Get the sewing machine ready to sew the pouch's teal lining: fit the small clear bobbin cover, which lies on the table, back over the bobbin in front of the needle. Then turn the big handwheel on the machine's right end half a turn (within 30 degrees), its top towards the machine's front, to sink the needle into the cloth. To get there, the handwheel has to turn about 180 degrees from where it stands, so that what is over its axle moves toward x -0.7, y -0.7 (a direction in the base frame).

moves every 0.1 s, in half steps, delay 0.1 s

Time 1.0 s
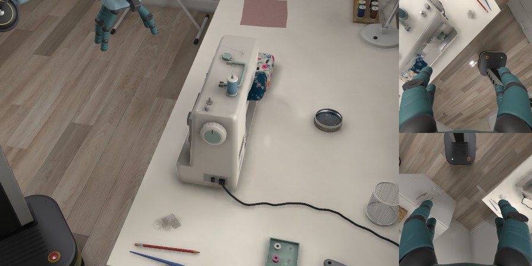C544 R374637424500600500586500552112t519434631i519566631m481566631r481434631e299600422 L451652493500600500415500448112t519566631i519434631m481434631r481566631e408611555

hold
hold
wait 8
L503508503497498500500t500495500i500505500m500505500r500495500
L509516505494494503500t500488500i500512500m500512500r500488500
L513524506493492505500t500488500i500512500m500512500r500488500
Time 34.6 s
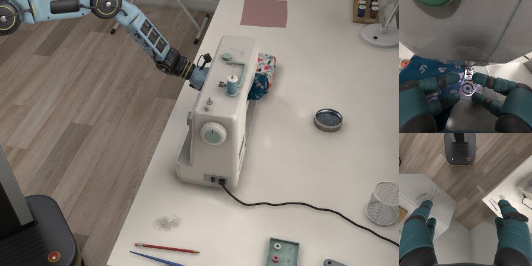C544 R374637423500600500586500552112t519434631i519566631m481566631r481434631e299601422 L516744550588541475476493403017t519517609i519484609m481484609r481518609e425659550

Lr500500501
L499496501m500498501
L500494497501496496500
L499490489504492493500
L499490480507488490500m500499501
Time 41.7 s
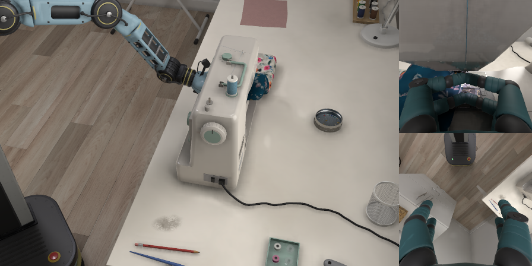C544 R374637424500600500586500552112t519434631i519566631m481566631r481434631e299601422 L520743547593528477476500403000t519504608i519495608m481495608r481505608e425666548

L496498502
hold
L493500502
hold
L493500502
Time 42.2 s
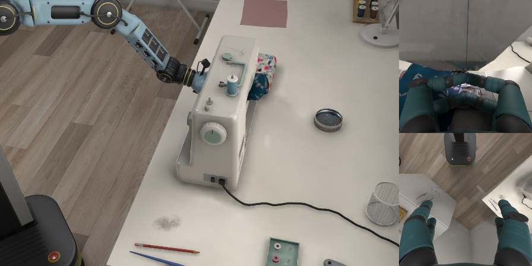C544 R374637424500600500586500552112t519434631i519566631m481566631r481434631e299601422 L519743547593528477476500403000t519504608i519495608m481495608r481505608e425666548

hold
L494500500
hold
hold
L494496500
L496492499500498500500
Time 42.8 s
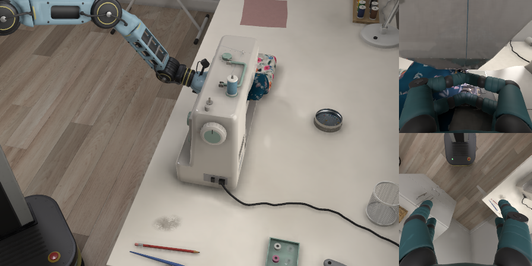C544 R374637424500600500586500552112t519434631i519566631m481566631r481434631e299601422 L519744547593528477476500403000t519504608i519495608m481495608r481504608e425666548

L496490496501490501500
L497488489502482504500
L495490482502474510500
L495494479502472513500
L496496483502480510500
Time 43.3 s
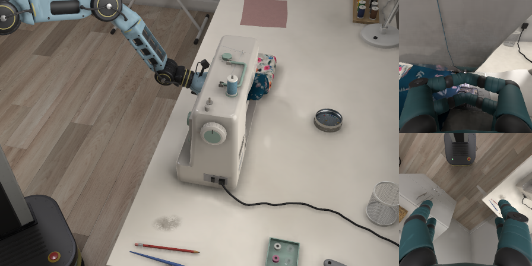C544 R374637424500600500586500552112t519434631i519566631m481566631r481434631e299601422 L519742546594530485485500401000t519504608i519495608m481495608r481504608e425661549

L497498492500490506500t500489490i500516483m500516483r500484483
Lt500492493i500512488m500512488r500488488
Lt500496496i500508492m500508492r500492492
Lt500499498i500503496m500503496r500497496
Lt500501499i500501498m500500498r500499498
L497500500t500503500i500499499m500498499r500502499
L497504500t500506501i500495501m500495501r500505501
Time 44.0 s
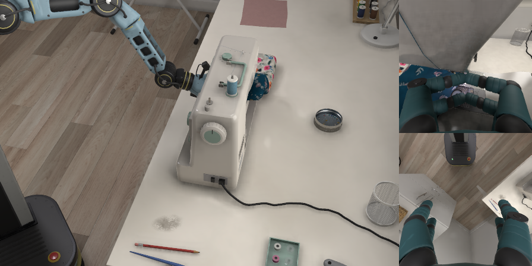C544 R374637424500600500586500552112t519434631i519566631m481566631r481434631e299601422 L518742544594535494494500400000t519506607i519494607m481494607r481506607e426658549

L497506500t500507502i500493502m500493502r500508502
L497508500m500495502r500506502
L497508500t500502501i500497501r500503501
L497510500i500500501m500500501r500500501
L497510500t500499500
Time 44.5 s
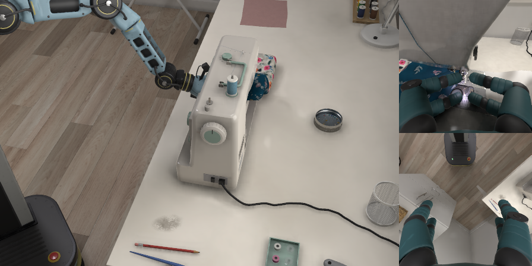C544 R374637424500600500586500552112t519434631i519566631m481566631r481434631e299601422 L518744544594535494494500400010t519513609i519487609m481488609r481512609e426660549

L497514500m500501501r500498501
L499500501t500499500i500501500m500502501
Lt500499500i500501500m500502501r500497500
Lt500499500i500501500m500503500
Lt500499500i500501500r500497500
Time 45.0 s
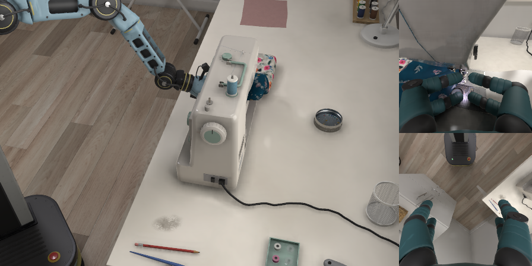C544 R374637423500600500586500552112t519434631i519566631m481566631r481434631e299601422 L518744544594535494494500400007t519512609i519488609m481489609r481511610e426660549

Lt500499500i500501500m500502500r500497500
Lt500499500i500501500
hold
L496498499t500509500i500491500m500490501r500510500
L490496499500502500500t500518504i500482504m500477504r500522503
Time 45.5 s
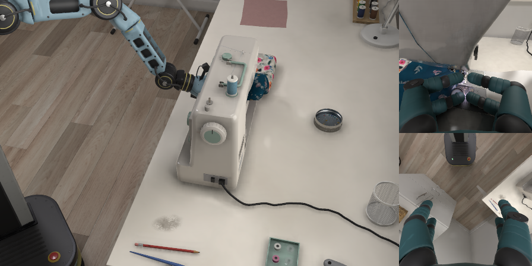C544 R374637423500600500586500552112t519434631i519566631m481566631r481434631e299601422 L518744544594535494494500400005t519510609i519489609m481492609r481508609e426660549

L481492497500504503500t500528515i500470518m500457517r500542517
L466486496500508506500t500533521i500470521m500450518r500549518
L450478492500510508500t500524516m500457513r500542515
L430470491501510511500i500485507m500471504r500523505
L414460481499508513500m500486500r500498503
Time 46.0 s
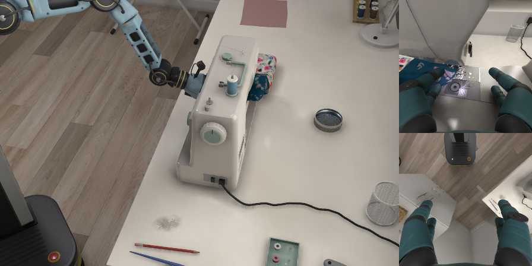C544 R374637423500600500586500552112t519434631i519566631m481566631r481434631e299601422 L512742543592538490489500401079t519550630i519455630m481441629r481561629e425655551

L406452463495504512500m500502502r500489502
L405448441489500509500m500513503r500488502
L410448421486494506500m500515502
L414448411483490504500m500512501
L415450406483488504500
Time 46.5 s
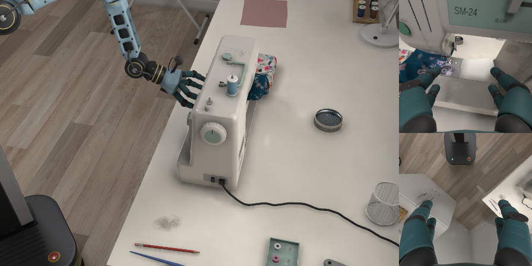C544 R374637423500600500586500552112t519434631i519566631m481566631r481434631e299601422 L493732532589544488490494401086t519551631i519449631m481444631r481552631e422637554

L413450405480488504500
L415448404480488504500
L415446404482488502500
L415448404482488502500e496506510
L415448404482488502500e503520506
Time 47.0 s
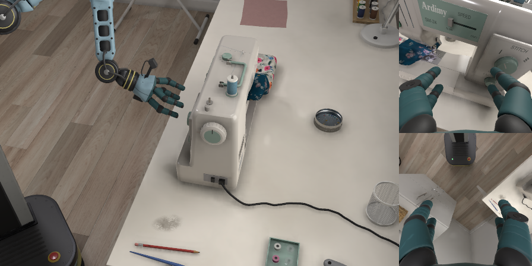C544 R374637424500600500586500552112t519434631i519566631m481566631r481434631e299601422 L475721512589545491500480402086t519551631i519449631m481449631r481551631e420630555

L416450405480486504500
L428452407479486502500
L452458416478482504500
L479466425472480504500
L510474433468476506500
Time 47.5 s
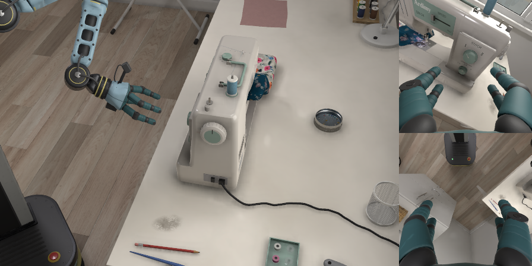C544 R374637424500600500586500552112t519434631i519566631m481566631r481434631e299600422 L461712492588546495512466407086t519551631i519449631m481449631r481551631e422637554

L530482441464474507500
L541484443462472506500
L545486444462472506500
L545486444462474506500
L547484445461474508500
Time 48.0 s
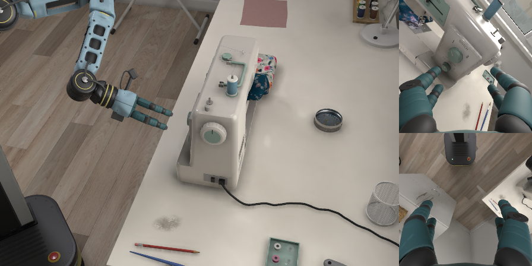C544 R374637424500600500586500552112t519434631i519566631m481566631r481434631e299600422 L468709481587550499530446422086t519551631i519449631m481449631r481551631e426648549

L546484447461472508500
L546486447462472506500
L546486447462472506500
L547486445461472505500
L547484445462472506500
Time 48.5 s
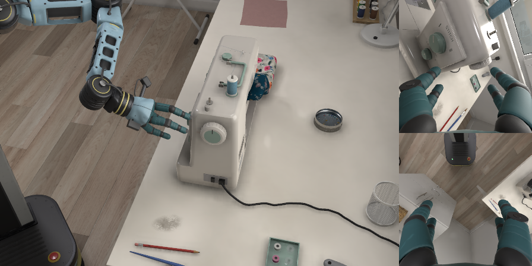C544 R374637424500600500586500552112t519434631i519566631m481566631r481434631e299600422 L478706469584555503548429448086t519551631i519449631m481449631r481551631e429658541

L546486447462472506500
L544488451468474509500
L543494461479474511500
L543502474494476516500
L542512487510478522500
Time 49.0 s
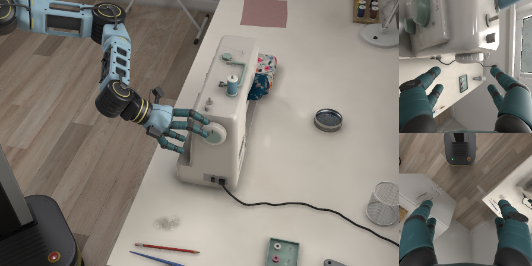C544 R374637424500600500586500552112t519434631i519566631m481566631r481434631e299600422 L490704457578562507562424480086t519551631i519449631m481449631r481551631e431666530

L541520497520480526500
L538522502525482529500
L531522507524486530500
L526518510521490530500
L519514515517496529500
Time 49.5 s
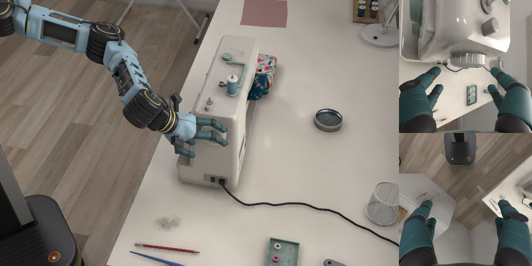C544 R374637423500600500586500552112t519434631i519566631m481566631r481434631e299600422 L498709456563573525578440481086t519551631i519449631m481449631r481551631e431670513

L512512516513498525500
L508508515508500518500
L503504511505500513500
hold
L499498504
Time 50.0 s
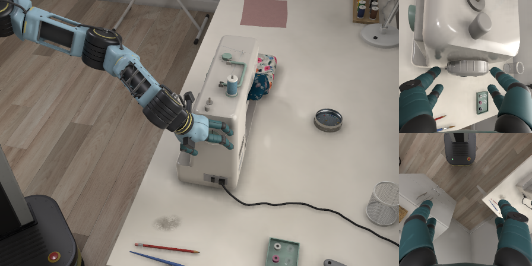C544 R374637424500600500586500552112t519434631i519566631m481566631r481434631e299600422 L501712459548581533587457478086t519551631i519449631m481449631r481551631e431669504

hold
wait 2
Lt500492498i500509497m500509497r500492498
Lt500488492i500512492m500512491r500489494
Lt500487488i500513488m500513488r500489490
Lt500494491i500507491m500507491r500493491
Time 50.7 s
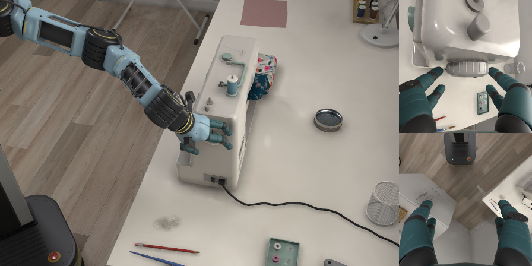C544 R374637424500600500586500552112t519434631i519566631m481566631r481434631e299600422 L501712460548581534588458478072t519544629i519456629m481456629r481545630e431669504

Lt500501504i500504494m500504494r500495492
Lt500495502i500505502m500505502r500494502
Lt500488499i500513501m500512501r500487502
Lt500481495i500520499m500519499r500481501
Lt500483496i500519497r500483498
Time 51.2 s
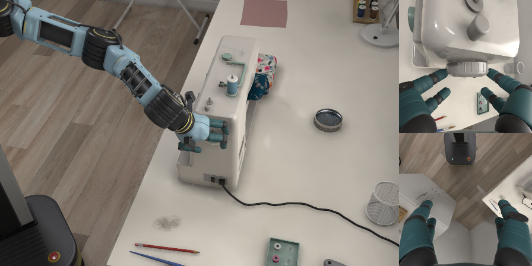C544 R374637423500600500586500552112t519434631i519566631m481566631r481434631e299600422 L501712460548581534588458478061t519541624i519464622m481467621r481534623e431668504

Lt500484496i500520495m500510497r500489497
Li500520494m500503498r500496498
hold
Lt500488497i500515496m500495501r500505501
Lt500491499i500509498m500490503r500510503
